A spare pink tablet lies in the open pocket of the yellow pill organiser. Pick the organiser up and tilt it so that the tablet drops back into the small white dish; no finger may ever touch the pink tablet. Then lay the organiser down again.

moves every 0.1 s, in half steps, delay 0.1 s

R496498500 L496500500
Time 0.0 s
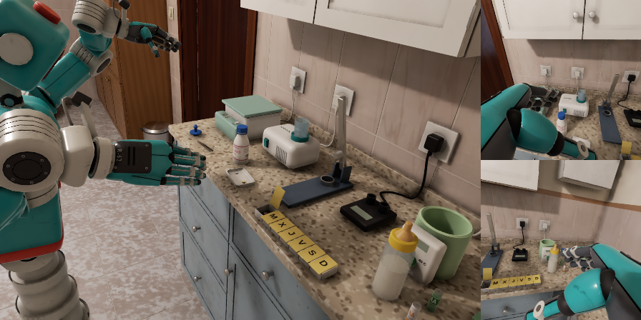C529 R481557346527565571596475487063t510492581i514569582m503570583r492570580l481569568e416575315 L462542445576559472459511410064t510508581i514431582m503430583r492430580l481431568e406554475

R508506513495498493500
R526518533486496482500
R540528546479494474500
R544532551474494471500
R544532551472498471500
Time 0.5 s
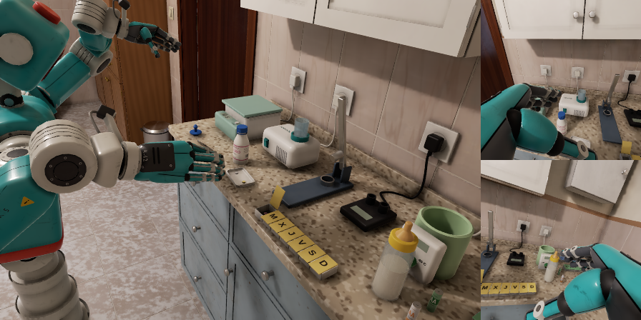C529 R490562354536570562591458495063t510492581i514569582m503570583r492570580l481569568e420576315 L462542445576559472459511410064t510508581i514431582m503430583r492430580l481431568e406554475

R544532553471498473500 L496498500
R543532555469498477500
R543530555467500480500
R544530553466502484500
R544530553464504488500
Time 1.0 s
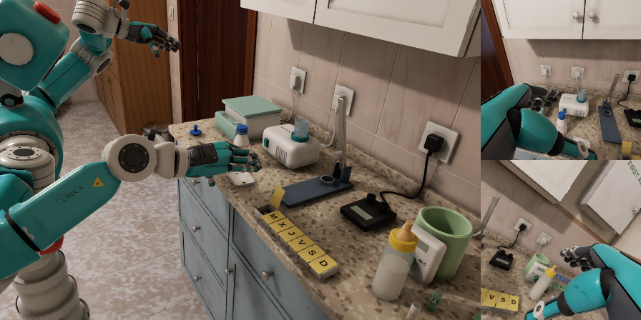C529 R503572368550577541581442511063t510492581i514569582m503570583r492570580l481569568e433574318 L462542445576559472459511410064t510508581i514431582m503430583r492430580l481431568e406554475

R544528551463504492500
R542526549461504496500
R540526546462504500500
R537524544462504502500
R535522542460502505500
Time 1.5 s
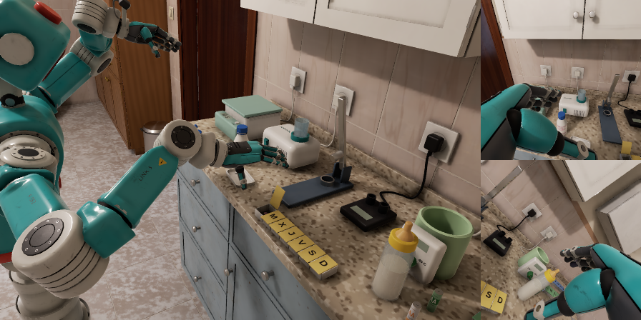C529 R515580380552585510580447528063t510492581i514569582m503570583r492570580l481569568e453580330 L462542445576559472459511410064t510508581i514431582m503430583r492430580l481431568e406554475

R533522542461500509500e556508568
R533520540463500510500
R531518539463500510500
R530520537463500510500
R530520535463498512500
